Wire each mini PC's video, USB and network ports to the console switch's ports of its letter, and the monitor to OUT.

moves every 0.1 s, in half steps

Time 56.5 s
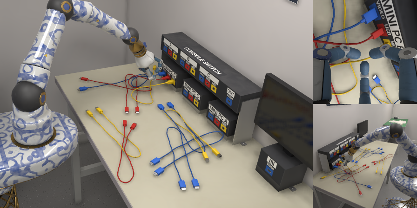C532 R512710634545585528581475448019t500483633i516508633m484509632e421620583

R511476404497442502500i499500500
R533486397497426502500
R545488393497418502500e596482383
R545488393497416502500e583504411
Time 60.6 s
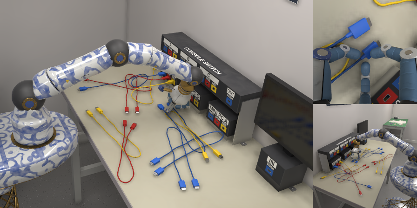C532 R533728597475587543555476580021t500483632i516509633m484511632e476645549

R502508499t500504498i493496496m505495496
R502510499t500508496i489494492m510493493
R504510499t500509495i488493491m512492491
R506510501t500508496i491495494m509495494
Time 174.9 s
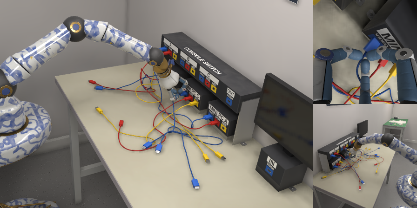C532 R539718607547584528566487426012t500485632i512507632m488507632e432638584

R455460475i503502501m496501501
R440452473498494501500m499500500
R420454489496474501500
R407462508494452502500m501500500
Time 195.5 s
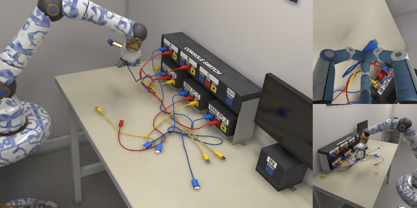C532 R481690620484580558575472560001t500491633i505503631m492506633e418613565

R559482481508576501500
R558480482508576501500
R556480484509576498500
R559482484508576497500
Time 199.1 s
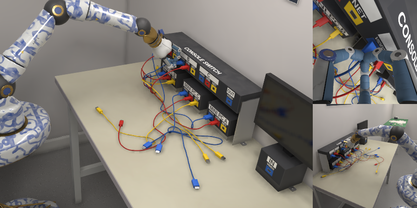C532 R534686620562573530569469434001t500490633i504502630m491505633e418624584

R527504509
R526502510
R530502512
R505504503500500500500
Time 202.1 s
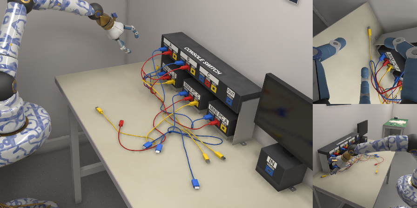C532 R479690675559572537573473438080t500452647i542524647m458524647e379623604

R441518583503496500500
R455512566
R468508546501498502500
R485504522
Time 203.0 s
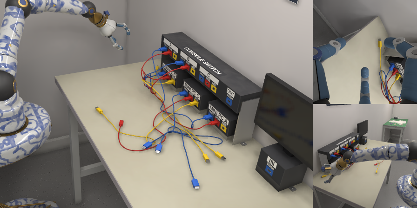C532 R470693688558572539574474438080t500452647i542524647m458524647e374631610

B516488500
B526480500
B532475500
R500500500 B533473501
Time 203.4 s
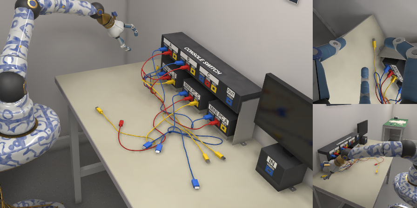C532 R482693686558572539574474438080t500452647i542524647m458524647e386631608

B530476501
B523482500
B513490500
hold
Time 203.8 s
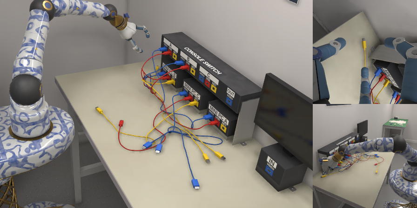C532 R495693683557572539574474439080t500452647i542524647m458524647e398631606

hold
hold
hold
hold
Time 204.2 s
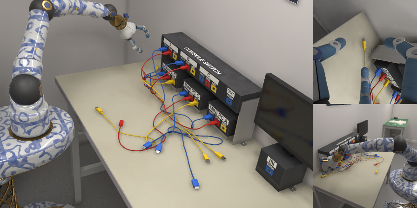C532 R494693683557572539574474439080t500452647i542524647m458524647e398631606

hold
R511510504
R523520510
R534530517
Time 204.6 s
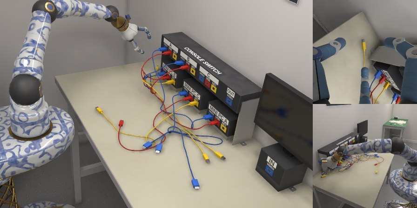C532 R497696685558572539574474439080t500452647i542524647m458524647e400633607

R538536519
R541538519
R541538519
R536532517502498499500
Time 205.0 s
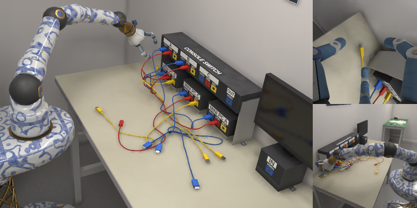C532 R505703689558572539574474438080t500452647i542524647m458524647e409641611

R527526514
R513512507
R504504502
hold
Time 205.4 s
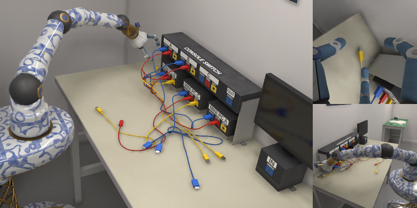C532 R508706690558572539575474439080t500452647i542524647m458524647e413645612

hold
R514510502
R528522503
R541534506500500503500
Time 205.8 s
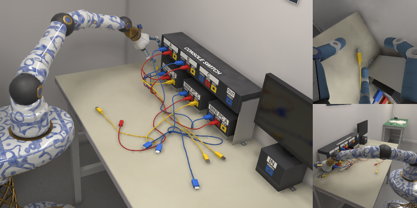C532 R512709691557572539575474439080t500452647i542524647m458524647e415647613

R543536509
R539536507
R529530505
R518526504
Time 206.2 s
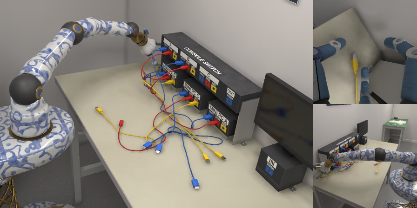C532 R520716692557572539575474439080t500452647i542524647m458524647e424656613

R510522503
R504522502
R501520502
R493514501
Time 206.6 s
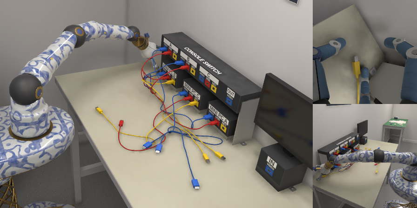C532 R520721693557572539575474439080t500452647i542524647m458524647e426659614

R482506499
R474500500
R473500501
R473500501500498500500
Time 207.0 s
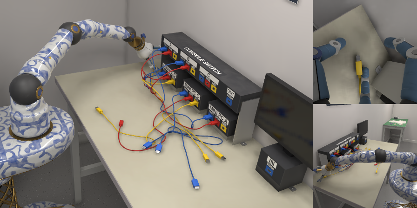C532 R515721693557572540575474439080t500452647i542524647m459525647e422657615

R473500501
R473500501500498500500
R472500500500496500500
R469498496500494500500m499498500
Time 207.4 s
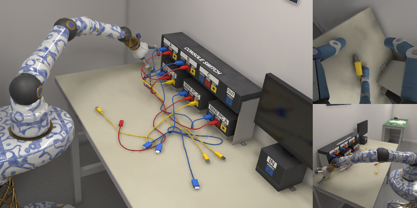C532 R509721693556572541577474441080t500452647i542524647m459525647e417653615

R468498495500492500500
R465500495500490500500
R467500493500488503500m498498500
R465502492500486503500
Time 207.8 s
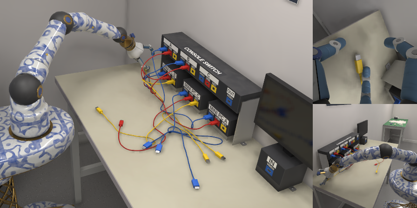C532 R502721692552572546581474448078t500452647i542524647m462526646e414646612

R467502490500484500500m494497500
R464502490500484500500m493496500
R464502490500484503500
R466502489500484503500m492495501
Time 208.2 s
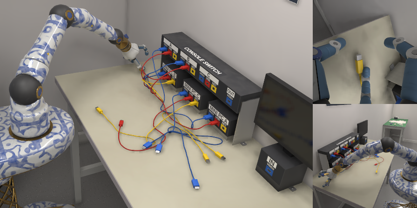C532 R494721690546572552587474459079t500452647i542524647m461526646e416637607

R467502488500484503500
R466504486501484502500m492494500
R466504483501484502500m492494500
R466504483500482503500
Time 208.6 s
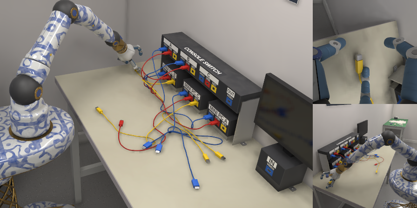C532 R487721688540572557591473470079t500452647i542524647m460525647e422629600

R468504485500482503500m491494500
R468504485501484504500
R468502485501484504500t500503500i498499500m498495500
R476490489501486502500t500508495i493496495m509496493
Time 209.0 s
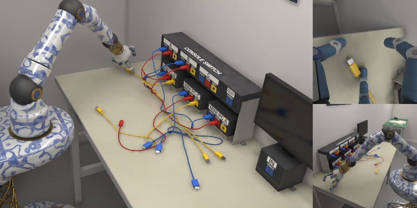C532 R480721685532572562595474481078t500454646i541524647m457521647e429625592

R485478491501488502500t500512491i490494491m512497492
R498468491497488502500t500512488i489494488m512497489
R510464487494484502500t500512490i489494490m511496491
R515474480493474501500i490494494m510495494
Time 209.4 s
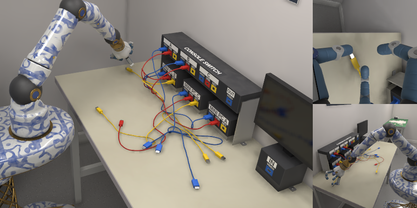C532 R479715683525574563596474493046t500469634i527516634m473516634e432621586

R517484474491466502500t500505498i491495498m509495497
R519490469491462502500i491495499m509495499e550506463
R518492471490460500500t500503500i495497500m505497500e540508470
R516492472489460499500t500505500i495497500m504497500e537512476
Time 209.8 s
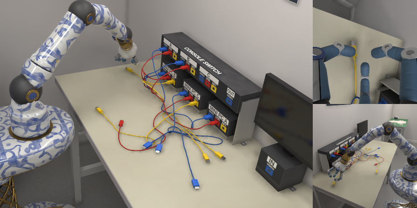C532 R482712677507578562594474521029t500474633i518510633m482511633e441622579

R515492470489460499500t500507500m504498500e534514481
R515492470489462499500t500505500
R513492472490462497500t500504500
R516492472490462497500t500501500
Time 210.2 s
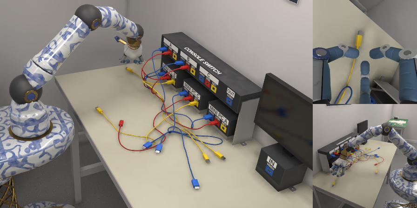C532 R485711670492583556584475549021t500480633i516509633m485509633e447624575

R516492472491460495500t500501499i496498498m503498498
R514492473491460495500t500502500i499500500m500499500
R513492472491462495500t500502499i497498499m502498499
R511494476493468495500t500502501i501501501m499501501
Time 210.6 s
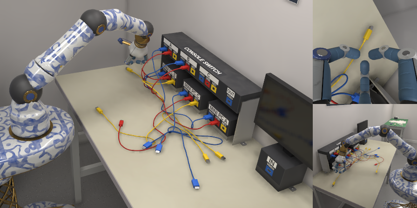C532 R488709664481586547566476571016t500482632i513508632m486508632e452628575

R508496484496476495500t500501500
R505496491498488497500
Ri501500500m499500500
hold
hold
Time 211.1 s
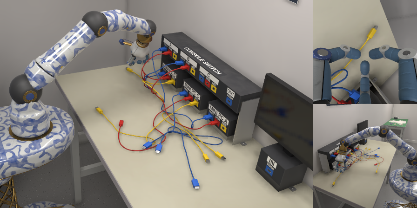C532 R489709662479587544559476577018t500483632i515508633m485508633e453630575

R497512510500496500500
R496524518500492500500
R494540531501488502500
R491550537501484502500
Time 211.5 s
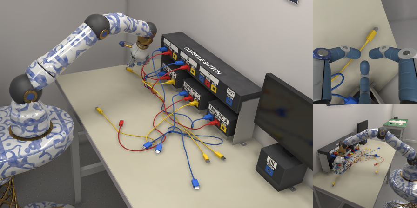C532 R488713666476587543555476580018t500483632i515508633m485508633e455635578

R493554539501482502500
R493552536502484499500
R496538527502490499500
R495526517
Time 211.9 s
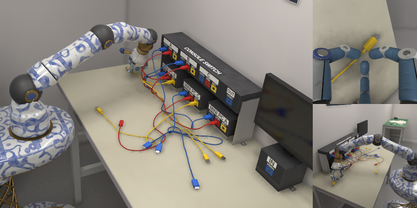C532 R486724673471587540546476585018t500483632i515508633m485508633e457647586

R495518509500498500500
R495516507
R497516505
R495514504
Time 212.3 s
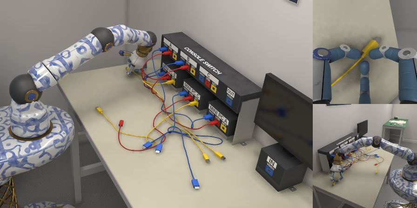C532 R485728675471587540545476586018t500483632i515508633m485508633e458650587

R497508502
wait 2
R498508501i501500502
R498512501t500503500i499499502m502499500
R498512501500500500500t500505500i497498502m504498500
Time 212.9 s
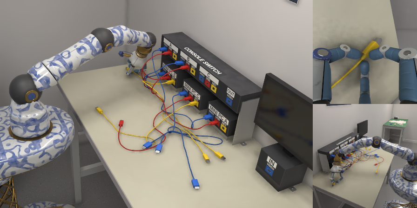C532 R485728675471587540545475586017t500483632i514508631m485508632e458650588

hold
Rt500504500m504498500
Rt500504500i502501502m504498500
Rt500504500m504498500
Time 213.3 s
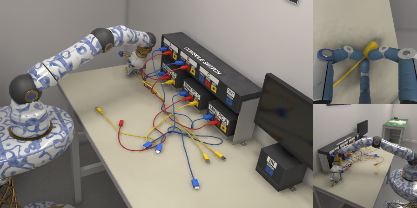C532 R485728675471586541545475586010t500488633i514508631m490506633e458650587

Rt500500499i501500501m501499499
Rt500503497i495497499m504497496
hold
R499506498i495497500
R499500498t500504498m504497498
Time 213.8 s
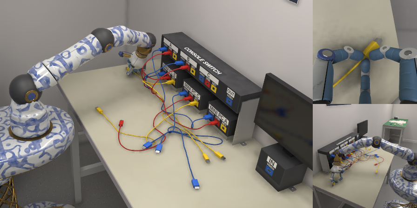C532 R485729675471587541545475586009t500489632i514509630m492506631e458650587

R502490499i494496499m505496497
R505478496t500505497
R508464494i496497498m506495495
R508456491t500506496i496498498m507495494
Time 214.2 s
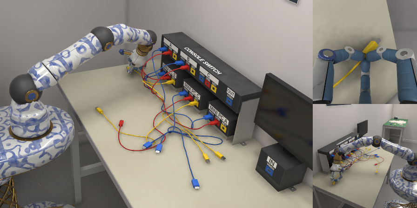C532 R486724675471587540545475586004t500490632i509505629m492506632e457648587

R507458492t500506496i496498498m508494494
R505466493t500507496i496498499m508493493
R503480495m508493493
hold
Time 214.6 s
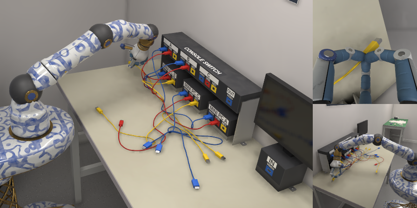C532 R487718673471587540545475586001t500491632i507504628m493507632e457645585

hold
hold
R496484498t500507496m509492493
R491462495
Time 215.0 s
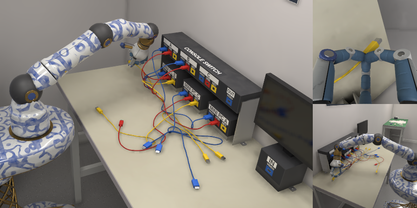C532 R486715673471587540545475586001t500491632i507504628m493507633e456645585

R480434488
R478418479500504500500t500508495i496498498m510492492
R487416454501518502500i495497497m510491491
R502428429501534502500i496498498m510492492
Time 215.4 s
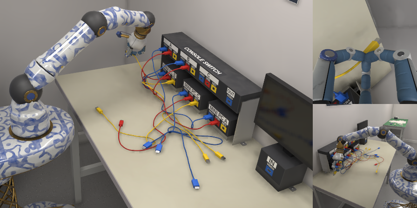C532 R483699666475586543553475581001t500492633i506504629m493507633e452631578

R520450410501546502500t500509494i495497496m511491490
R533470403501554502500t500510493i493496495m513490489
R539478395501558502500t500511492i492495494m514489488
R539480395501558502500
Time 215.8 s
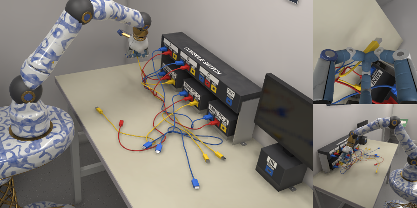C532 R491693645493586551580474554001t500492633i506504629m494507633e442613561

R538480396503558500500
R539480398503560500500
R539478398500560500500
R539480398500558500500
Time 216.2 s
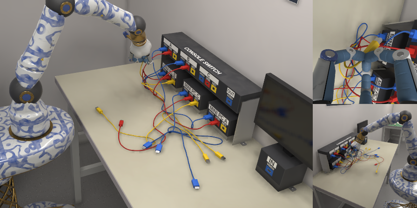C532 R499688623516585551595474514000t500492633i506504629m494507633e429604550

R540480399502558499500
R539480398502558499500
R539480401500558500500
R539480401500560500500
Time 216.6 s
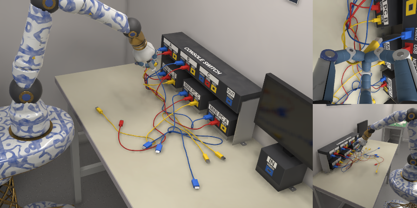C532 R508684602536584541592473472000t500492633i506504629m494507634e419599545

R539480405505558506500
R541482414511554514500
R536490439524542527500
R526496469537526537500
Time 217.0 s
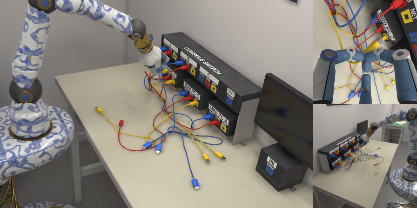C532 R516681586538584538579492439000t500492633i506504629m494507634e418599543

R523498490548516541500
R520502499555510541500
R517504505560508537500
R517502505560508534500
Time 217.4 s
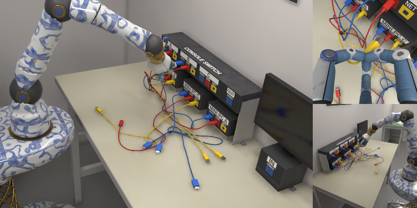C532 R519681587519571567569539439000t500492633i506503629m494507634e431603539

R514504504562506530500
R515506506565506527500
R517506505565508525500
R519508508566508522500
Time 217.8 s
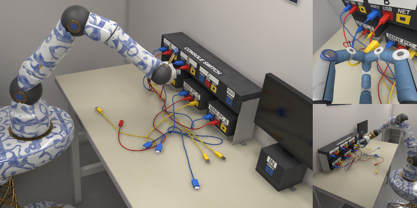C532 R523681589513537592555575462000t500492633i506503629m494507634e445611532

R527512512559508517500
R538516519548506513500
R545518525531504506500
R548520528514502502500
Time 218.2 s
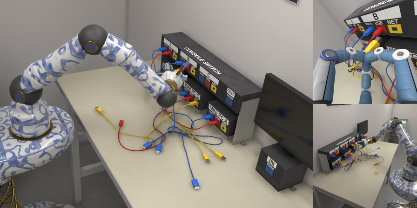C532 R531683593515510598547587484000t500492633i506503629m494507634e458624527

R543518525
R536514520
R520508512t500510493i493496495m512489489
R507502505t500508495i495497497m510490491
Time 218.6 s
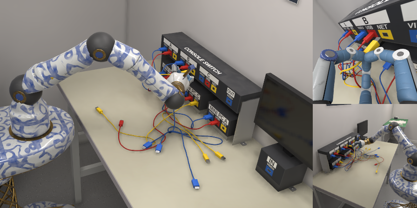C532 R537686597515509599547587485000t500492633i506503629m494507634e464631528

hold
hold
R500500500
R504502502
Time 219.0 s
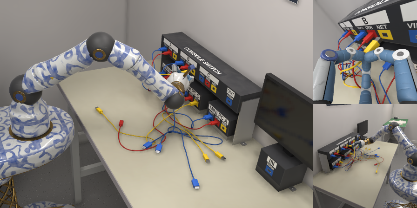C532 R537686596515509598547587485000t500492633i507504630m494507634e464631528

R507502505
R509502505
R509502505
R508502507
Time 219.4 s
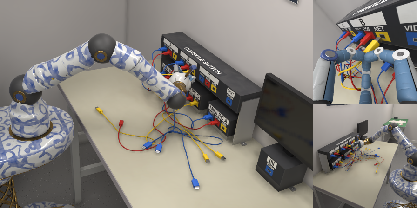C532 R539687598515509598548587485000t500492633i507504630m494507634e465632529

R508502507
R508504507
R508504507
R508502507501500502500
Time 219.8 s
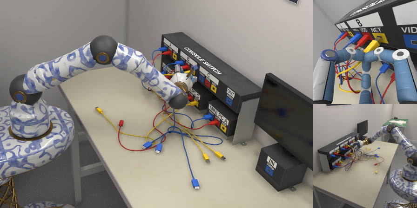C532 R541687599515509598547587485000t500492633i507504630m494507634e466634529

R507498505498500504500
R508498504497498505500
R511496504495498507500t500509494i494497496m511490490
R514496504495498507500t500510493i493496495m512489489
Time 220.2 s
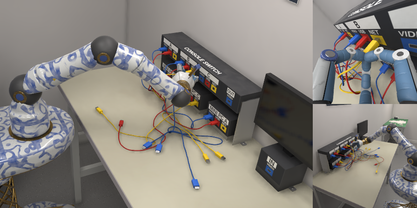C532 R543687600513512598544588483000t500492633i506503630m494507634e467635530

R512496506495498507500t500511492i492495494m514489487
R513498507i491495493m514488486
R515502509498500504500
R517502509
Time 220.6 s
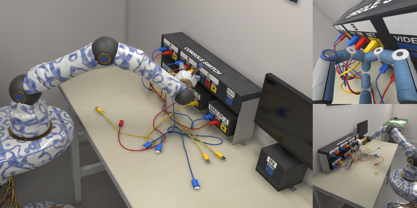C532 R544687600512515598541589482000t500492633i506503630m493507634e468636531

R516502510
R517502509
R522504511
R504502502
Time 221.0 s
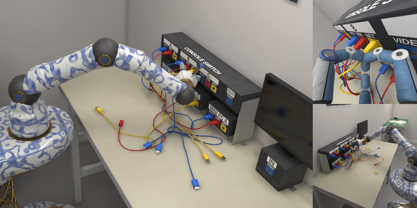C532 R545687600511515598541589482000t500491633i506502629m493506634e469637532

hold
hold
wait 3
R504500502i492496494m515490487
R501500502t500507494i497499497m509493491
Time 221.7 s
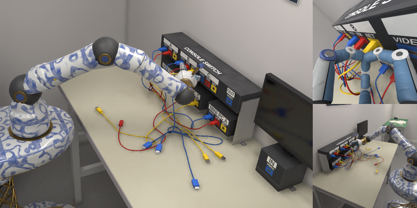C532 R544687600512515598541589482000t500491633i506502629m493506634e468636532

R499500498t500498497i504503501m499499496
R494498492t500492499i509506503m493502498
R487496480t500491500m491503499
R478494466m492503501
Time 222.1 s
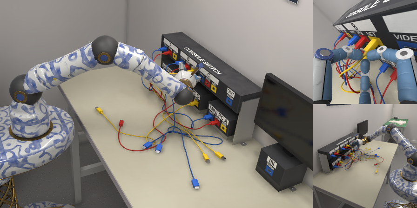C532 R543687599512515598541589482012t500485632i512507631m488507632e467634531

R467490452t500498500m496502501
R457484440m499500501
R442482439
R431488445m501500500
